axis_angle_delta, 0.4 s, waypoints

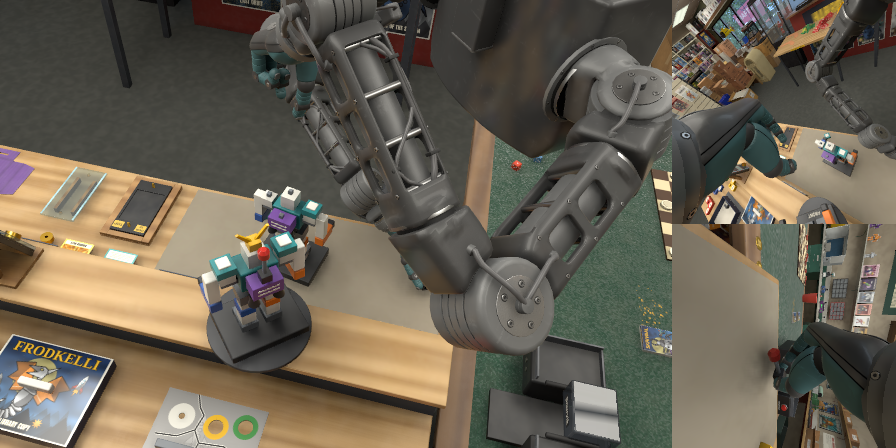R 142 86 25, 18 75 -64, -98 22 -1, 3, tips 15 32 124, 17 58 126, 6 44 65, -10 41 58. L 403 8 491, 1 -1 -100, -10 99 -1, 19, tips 15 -23 124, 15 -70 125, 6 -44 74, -10 -40 66. Base. Camera 659 606 979, -33 -57 -75, -90 44 6

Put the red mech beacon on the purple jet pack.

right position: 3.5 -2.0 7.0; rotation: -0.80 0.51 -0.32 13.5; gripper: 0.0; thumb: 0.3 1.7 -0.5; index: 0.2 -1.7 -0.7; middle: 0.0 0.1 -0.2; ring: 0.0 0.1 -0.2
left position: 0.0 0.0 0.0; gripper: 1.9; thumb: 0.0 0.0 0.0; index: 0.0 0.0 0.0; middle: 0.0 0.0 0.0; ring: 0.0 0.0 0.0
base: 0.0 0.0 0.0
